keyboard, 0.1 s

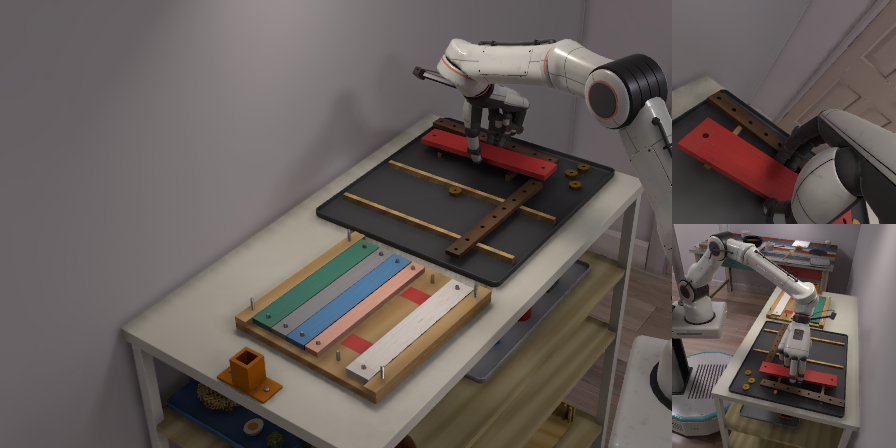R 277 1082 1896, 1 100 2, 62 -2 78, 51, tips 22 31 176, 33 103 178, 9 104 177, -14 58 81, -31 59 73. Base. Camera 1132, -2 55 83, 100 4 0

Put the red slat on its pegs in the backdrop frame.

> a4 r13 s9 x15 ring -1 2 0 little 0 1 -1
